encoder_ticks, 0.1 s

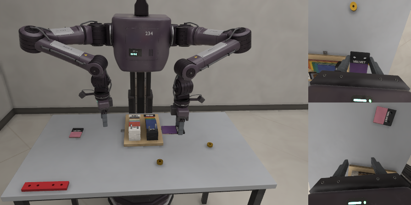R joints 97 54 -118 135 -71 -14 65, 305 -192 973, 1 0 -100, -97 -23 -1, 70. L joints 98 41 -114 114 -71 -2 71, 411 159 986, 0 0 -100, 100 -2 0, 57. Torso joints 837. Base. Camera 1225 -48 1553, -88 9 -47, 9 100 3
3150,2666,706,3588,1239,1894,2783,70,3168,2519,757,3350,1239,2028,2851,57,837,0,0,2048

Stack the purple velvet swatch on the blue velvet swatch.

3155,2804,686,3616,1228,1872,2957,70,3179,2457,745,3401,1254,2019,2650,47,837,0,0,2048
